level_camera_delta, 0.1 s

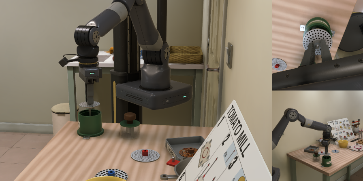R -165 353 1180, 0 100 0, -35 0 94, 16. Camera 477, 0 26 97, 100 0 0

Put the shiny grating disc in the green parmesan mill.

R500501500500495500495
